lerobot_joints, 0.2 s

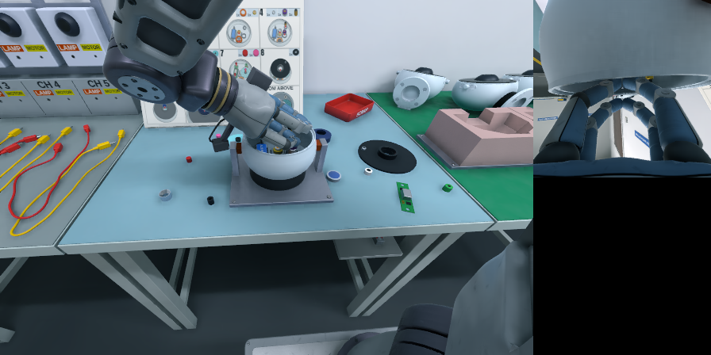R joints -46 7 119 -47 88 46, 663 103 863, 27 -78 -56, 95 30 4, 0, tips 18 -7 147, 18 8 146, -18 6 145, -18 -6 145. Torso joints 95. Base. Head -4 43. Camera 317 184 1072, 73 -5 -68, -7 -100 0
{"j1.pos": -45.8, "j2.pos": 6.6, "j3.pos": 119.1, "j4.pos": -47.5, "j5.pos": 88.5, "j6.pos": 46.0, "grip.pos": 0, "thumb_x.pos": 17.7, "thumb_y.pos": -7.0, "thumb_z.pos": 146.7, "index_x.pos": 18.4, "index_y.pos": 8.4, "index_z.pos": 145.9, "middle_x.pos": -18.4, "middle_y.pos": 6.2, "middle_z.pos": 145.3, "ring_x.pos": -18.4, "ring_y.pos": -5.9, "ring_z.pos": 145.3, "t1.pos": 95.4, "forward.pos": 0.0, "left.pos": 0.0, "turn_left.pos": 0.0, "pan.pos": -3.9, "tilt.pos": 43.1}

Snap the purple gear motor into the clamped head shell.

{"j1.pos": -45.7, "j2.pos": 7.5, "j3.pos": 120.0, "j4.pos": -47.1, "j5.pos": 87.2, "j6.pos": 46.8, "grip.pos": 0, "thumb_x.pos": 18.1, "thumb_y.pos": -1.8, "thumb_z.pos": 144.6, "index_x.pos": 18.4, "index_y.pos": -0.9, "index_z.pos": 143.3, "middle_x.pos": -18.4, "middle_y.pos": 0.5, "middle_z.pos": 142.6, "ring_x.pos": -18.4, "ring_y.pos": -0.2, "ring_z.pos": 142.7, "t1.pos": 94.8, "forward.pos": 0.0, "left.pos": 0.1, "turn_left.pos": 0.0, "pan.pos": -4.0, "tilt.pos": 43.1}
